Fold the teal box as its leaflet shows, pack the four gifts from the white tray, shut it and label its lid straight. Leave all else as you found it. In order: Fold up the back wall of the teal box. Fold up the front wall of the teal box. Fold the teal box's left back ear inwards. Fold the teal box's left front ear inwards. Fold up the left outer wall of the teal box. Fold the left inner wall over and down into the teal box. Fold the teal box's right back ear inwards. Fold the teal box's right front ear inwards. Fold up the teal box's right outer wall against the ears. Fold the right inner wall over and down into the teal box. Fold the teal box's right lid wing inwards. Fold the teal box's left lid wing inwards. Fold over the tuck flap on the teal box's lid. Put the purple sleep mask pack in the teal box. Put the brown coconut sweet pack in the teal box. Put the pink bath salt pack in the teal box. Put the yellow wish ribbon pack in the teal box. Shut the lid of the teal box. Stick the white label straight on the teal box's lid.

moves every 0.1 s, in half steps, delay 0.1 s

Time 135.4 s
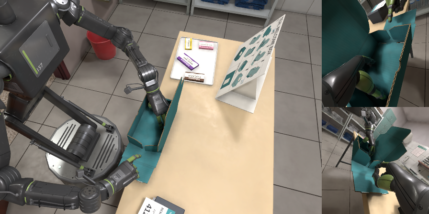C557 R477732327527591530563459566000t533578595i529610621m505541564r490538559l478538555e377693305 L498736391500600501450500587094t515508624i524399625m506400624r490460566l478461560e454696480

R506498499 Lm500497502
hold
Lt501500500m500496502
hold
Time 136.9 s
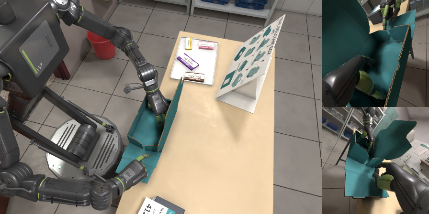C557 R482737333527592529563460567000t533578595i529610621m505541564r490538559l478538555e383696309 L498736391501600500450501587094t515507624i524399625m506400625r490460566l478461560e454696481

R523518575508498492500
R537510576508498492500
R540506559505504487500 Lm500493501
R535508537504512483500
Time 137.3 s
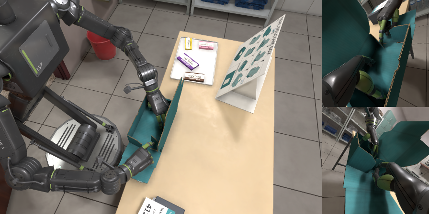C557 R488740348533588533560453564000t533578595i528609621m505541564r490538559l478538555e386701316 L498736391501600500450501587094t515507624i524399625m507400625r490460566l478461560e454696481

R526506519503514486500 Lm500492501
R517502510502514490500
R516500506501512491500i500500501 Lm500492501
R513502505499510494500
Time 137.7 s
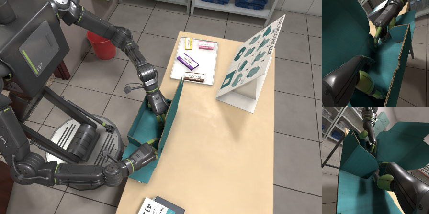C557 R493741351544584531562446557000t533578595i529609622m505541564r490538559l478538555e385705320 L498736391501600500450501587094t515507624i524399625m506398625r490460566l478461560e454696481

Ri500501500
R503500501i500502499
Lt500501500
Lm500495501
